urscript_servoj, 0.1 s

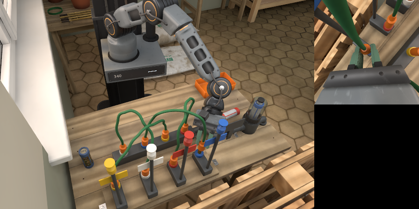R joints -28 52 73 -59 47 102, 669 187 109, 58 -40 -71, -57 -82 0, 23. Torso joints 464. Base. Camera 1049 -69 752, -66 17 -73, 23 97 1
servoj([-0.4826, 0.9154, 1.2816, -1.0240, 0.8199, 1.7786])
rq_move(193)
set_torso([0.464])
set_base([0.000, 0.000, 0.0000])

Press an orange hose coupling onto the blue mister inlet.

servoj([-0.4823, 0.9154, 1.2819, -1.0221, 0.8201, 1.7766])
rq_move(255)
